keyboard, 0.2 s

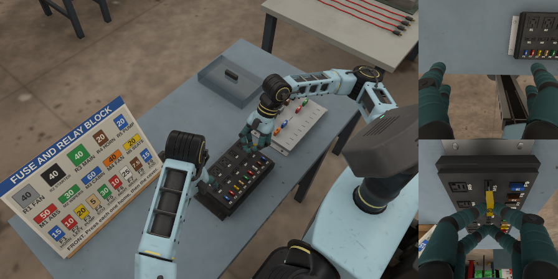R 119 921 615, -30 89 -34, 75 0 -66, 2, tips 19 -7 130, 19 11 131, -19 5 130, -19 -5 129. L -55 772 366, 0 100 0, 66 0 75, 112, tips 19 66 131, 19 -66 131, -19 -66 131, -19 66 131. Base. Camera 1026, -1 82 58, 100 2 0

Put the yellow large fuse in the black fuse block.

R> f1 s1 x2
